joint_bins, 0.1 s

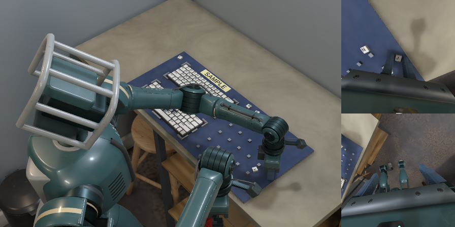R joints 120 41 -95 109 -63 97 -111, 390 -146 289, 0 0 -100, 0 -100 0, 110. L joints 63 24 -59 69 60 -98 28, 563 180 26, 0 0 -100, -14 -99 0, 24. Torso joints 373. Base. Camera 385 -846 1395, -8 68 -72, 100 4 -7

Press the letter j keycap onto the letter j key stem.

128 128 128 128 128 128 128 255 128 128 128 128 128 128 128 30 128 128 128 128
